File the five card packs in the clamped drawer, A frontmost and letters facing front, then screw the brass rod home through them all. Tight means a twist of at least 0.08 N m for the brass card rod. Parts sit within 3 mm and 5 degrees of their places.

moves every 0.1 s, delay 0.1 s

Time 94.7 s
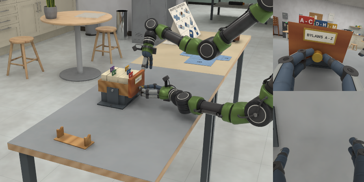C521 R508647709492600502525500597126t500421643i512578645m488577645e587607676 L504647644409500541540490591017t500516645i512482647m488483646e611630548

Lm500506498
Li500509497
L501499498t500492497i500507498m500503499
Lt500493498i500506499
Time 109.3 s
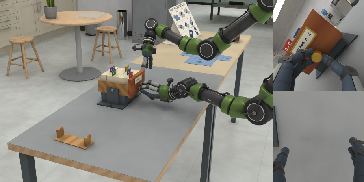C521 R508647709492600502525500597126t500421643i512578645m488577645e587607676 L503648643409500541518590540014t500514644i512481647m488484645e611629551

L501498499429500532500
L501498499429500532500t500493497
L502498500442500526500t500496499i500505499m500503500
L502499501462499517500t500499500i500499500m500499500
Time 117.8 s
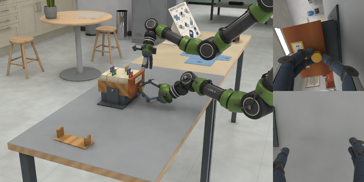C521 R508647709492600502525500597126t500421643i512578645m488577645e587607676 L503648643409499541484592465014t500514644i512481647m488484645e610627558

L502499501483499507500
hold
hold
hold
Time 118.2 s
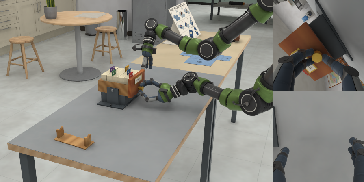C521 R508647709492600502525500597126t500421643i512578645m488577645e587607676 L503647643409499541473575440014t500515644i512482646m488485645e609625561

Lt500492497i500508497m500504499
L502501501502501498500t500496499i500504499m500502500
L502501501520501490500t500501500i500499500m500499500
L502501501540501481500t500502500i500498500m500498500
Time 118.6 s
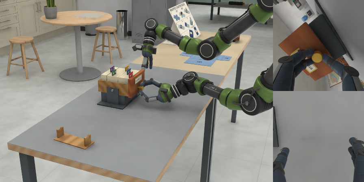C521 R508647709492600502525500597126t500421643i512578645m488577645e587607676 L503647643409499540473575440015t500515644i512482646m488484645e609625561

L502501502558501474500t500503500i500497500m500497500
L502500501566500470500
L502500501569500469500
L502498500569500469500
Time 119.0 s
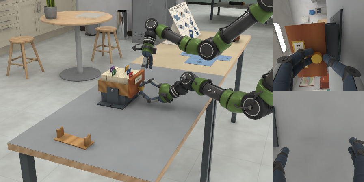C521 R508647710492600502525500597126t500421643i512578645m488577645e587607676 L503648644408500540501600503022t500519645i512479647m488480646e610628555

L502498500566501470500m500501499
L501497500562501472500m500502499
L501498499555500475500
L500498498548500479500m500503499
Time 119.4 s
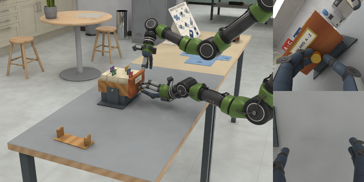C521 R508647709492600502525500597126t500421643i512578645m488577645e587607676 L504647644409500541529571564023t500519645i512479647m488479645e611629550

L500498498541500482500m500503499
L500498498538500484500m500504499
L501498498536500484500t500497501i500505500m500497501
L501498498535500484500m500496502
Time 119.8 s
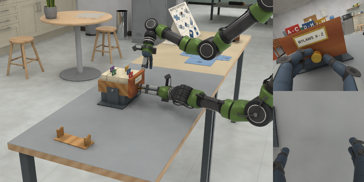C521 R508647709492600502525500597126t500421643i512578645m488577645e587607676 L503647644409500541538536585022t500519645i512479647m488481645e611630548

L501498498535500484500i500502500
L501499499534499485500t500499499i500502499m500501500
L500499498530499487500t500494496i500506497m500507498
L500498498521499491500t500489495i500510496m500511497
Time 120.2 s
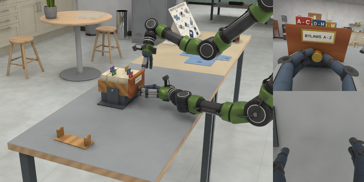C521 R508647709492600502525500597126t500421643i512578645m488577645e587607676 L504647644409500541541497591020t500516645i512481647m488478646e610629548

L500498498508500497500t500489495i500511496m500510497
L501499499491500504500t500488496i500511497m500507498
L501499499478500510500
L501499499470500514500t500490496i500510497m500504499
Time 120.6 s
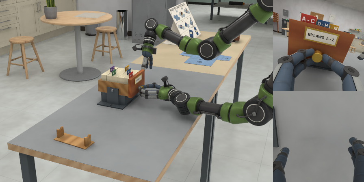C521 R508647710492600502525500597126t500421643i512578645m488577645e587607676 L503647644409500541540490591014t500515644i512482646m488485645e610629549

L501499498467500515500t500494498i500509498m500502500
L501499498466500516500
L501499498466500516500i500509497m500503499
L501499498465500516500
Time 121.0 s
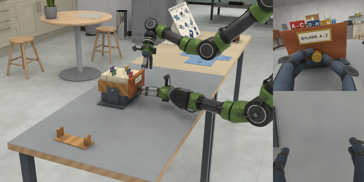C521 R508648709492600502525500597126t500421643i512578645m488577645e587607676 L503647644409500541539532586015t500515644i512481647m488484645e611630548

L501499499463500517500t500492497i500510496m500505498
L501499499457500519500t500491496i500511496m500506498
L501499499452500522500t500489496i500512496m500507498
L501499498444499525500
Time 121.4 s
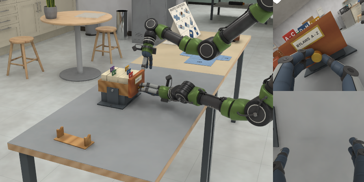C521 R508647709492600502525500597126t500421643i512578645m488577645e587607676 L503648644409500541531567568014t500514644i512482646m488484645e611630549

L501499498438499528500t500490496m500507497
L501498498433499530500m500508497
L501498498431499531500
L501498498429500532500
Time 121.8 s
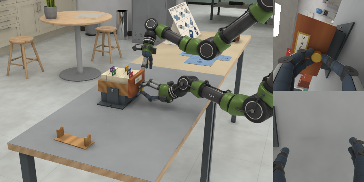C521 R508647709492600502525500597126t500421643i512578645m488577645e587607676 L503648643409500541505599512014t500514644i512481647m488484645e611628553

L501498499430500532500
L502498500444500525500
L502498501465499516500
L502499501483499507500
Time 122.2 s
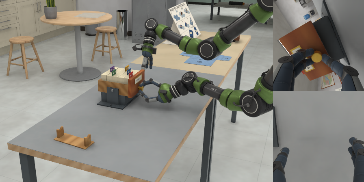C521 R508647709492600502525500597126t500421643i512578645m488577645e587607676 L503647643409499541474578444014t500514644i512482647m488485645e609626560

hold
hold
hold
Lt500491496i500511496m500505498
L502500501502501499500t500496498i500505498m500502499
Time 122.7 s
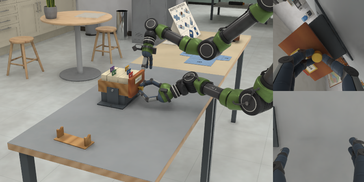C521 R508647709492600502525500597126t500421643i512578645m488577645e587607676 L503647643408499540473575439014t500515644i512482646m488485645e609625561

L502501501519501491500t500501500i500499500m500499500
L503501501539501482500t500501500i500498500m500498500
L503501501556501474500t500502500i500497500m500497500
L502500501564500471500t500502500i500497500m500498500
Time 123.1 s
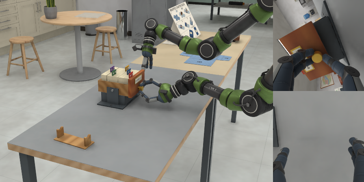C521 R508647709492600502525500597126t500421643i512578645m488577645e587607676 L503647643409499541484593466019t500517644i512481646m488482645e610627558

L502500501567500469500i500498500
L501499500567500469500t500498501i500504500m500498501
L501499500565501471500m500498501
L501497500562501473500
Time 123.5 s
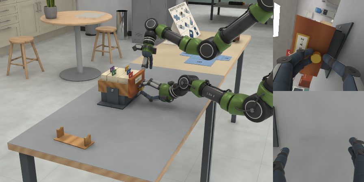C521 R508647709492600502525500597126t500421643i512578645m488577645e587607676 L503648644409500540513595528021t500517645i512481646m488479646e611628553

L500498498549500479500t500500499i500501500m500501500
L500498497531499486500t500496498i500503499m500505499
L500500497505500498500t500491496i500507497m500509497
L501500498478501510500t500488495i500510496m500511497
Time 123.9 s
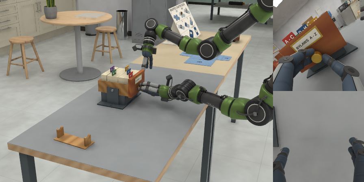C521 R508647710492600502525500597126t500421643i512578645m488577645e587607676 L503647644408500540530566569016t500515644i512483646m488481646e611629549

L501501498458501519500m500508497
L501500497444500525500t500489496i500510497m500508498
L500500497437499529500m500507498
L500499497433499531500i500513496m500508498
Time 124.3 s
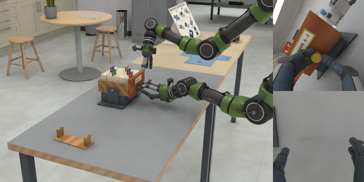C521 R508647709492600502525500597126t500421643i512578645m488577645e587607676 L503648644409500541513595528014t500513644i512482646m488483645e611629552

L500498497431499532500t500490496
L501497499430499532500i500516494m500506498
L502497500436499529500m500503499
R501499500 L502498501454499520500t500490496i500519493m500502499
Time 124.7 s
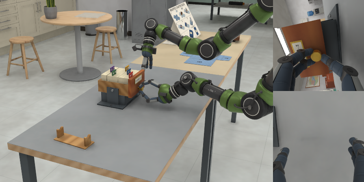C521 R508647709492600502525500597126t500421643i512578645m488577645e587607676 L502648642409499541484593466012t500512643i512479647m488487645e610627557

L503499503
L504500503488500505500t500489496i500521493m500497501
hold
hold
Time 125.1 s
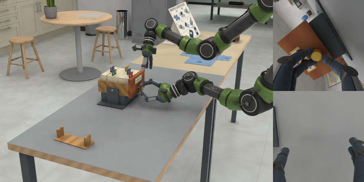C521 R508647709492600502525500597126t500421643i512578645m488577645e587607676 L502647642408499540473575440011t500513644i512480647m488490644e609625561

hold
Lt500492497i500513496m500498501
Lt500498499i500503499m500499500
Lt500501500i500499500
Lt500502500i500498500m500497500
Lt500503500i500497500m500496500
Lt500506500i500495500m500492501
Lt500514500i500492499m500483502
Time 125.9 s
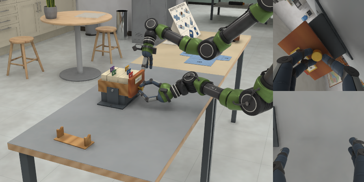C521 R508647709492600502525500597126t500421643i512578645m488577645e587607676 L502647642408499540473575439017t500517644i512477648m488489644e609625561

Lt500511501i500495499m500481502
Lm500484502
Lt500503501m500495501
Lm500501501
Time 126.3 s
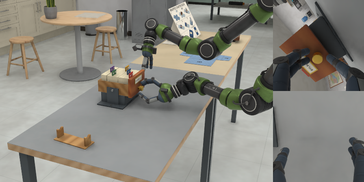C521 R508647710492600502525500597126t500422643i512578645m488577645e587607677 L503647643409500541473574439041t500528645i512472647m488469646e609625561

L501499498
L504499497
L513499494
L524497489
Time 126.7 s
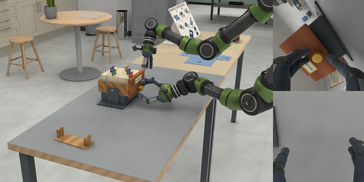C521 R508647709492600502525500597126t500421643i512578645m488577645e587607676 L503647643409500541473574439040t500529646i512472647m488471647e609625561

L535492484
L541485481
L541479481
L537476482
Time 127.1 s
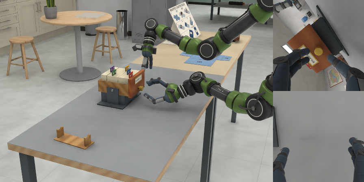C521 R508647710492600502525500597126t500421643i512578645m488577645e587607676 L512646639409500541473574439040t500529646i512472647m488472647e615629555

L530477485
L523481489
L514488493
hold
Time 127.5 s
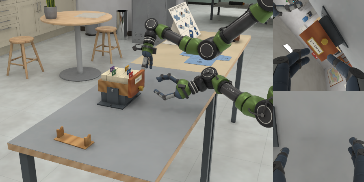C521 R508647709492600502525500597126t500421643i512578645m488577645e587607676 L522639634409500541473574439040t500529646i512472647m488472647e621632548

hold
hold
hold
L501499499
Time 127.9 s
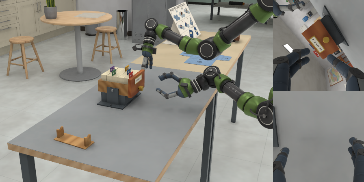C521 R508647710492600502525500597126t500422643i512578645m488577645e587607676 L524637634409500541473574439040t500529646i512472647m488472647e622632547

hold
hold
hold
hold
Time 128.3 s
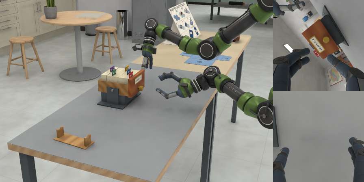C521 R508647710492600502525500597126t500421643i512578645m488577645e587607676 L524637634409500541473574439040t500529646i512472647m488472647e622632547

hold
hold
hold
hold
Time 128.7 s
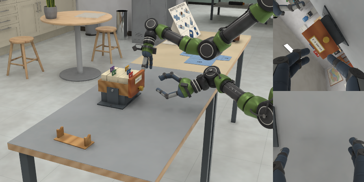C521 R508647710492600502525500597126t500421643i512578645m488577645e587607676 L524637634409500541473574439040t500529646i512472647m488472647e622632547

done
